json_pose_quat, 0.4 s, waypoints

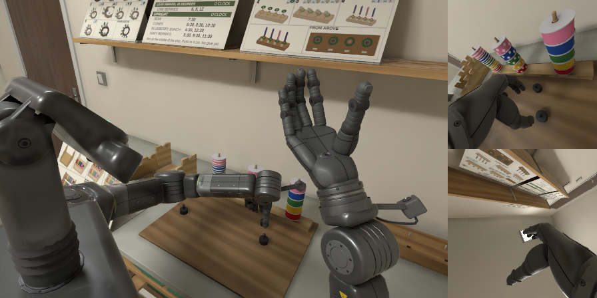R 367 -97 620, -7 7 99, 33 94 -4, 96, tips 15 -12 123, 21 106 124, 4 106 125, -13 107 122, -28 104 102. L 564 191 100, 7 -3 -100, -44 -90 0, 62, tips 15 -8 124, 24 -85 125, 7 -85 126, -10 -40 66, -22 -39 59. Base. Camera 39 -307 692, 53 73 -43, 82 -58 2
{"right": {"position": [0.367, -0.097, 0.620], "rotation": [0.985, -0.030, -0.041, -0.167], "gripper": 0.096, "thumb": [0.015, -0.012, 0.123], "index": [0.021, 0.106, 0.124], "middle": [0.004, 0.106, 0.125], "ring": [-0.013, 0.107, 0.122], "little": [-0.028, 0.104, 0.102]}, "left": {"position": [0.564, 0.191, 0.100], "rotation": [0.008, 0.973, -0.228, 0.035], "gripper": 0.062, "thumb": [0.015, -0.008, 0.124], "index": [0.024, -0.085, 0.125], "middle": [0.007, -0.085, 0.126], "ring": [-0.010, -0.040, 0.066], "little": [-0.022, -0.039, 0.059]}, "base": [0.000, 0.000, 0.000]}

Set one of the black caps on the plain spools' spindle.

{"right": {"position": [0.368, -0.097, 0.619], "rotation": [0.985, -0.031, -0.042, -0.167]}, "left": {"position": [0.558, 0.164, 0.071], "rotation": [0.005, 0.973, -0.228, 0.019], "middle": [0.006, -0.086, 0.126], "ring": [-0.010, -0.040, 0.065], "little": [-0.021, -0.039, 0.059]}}
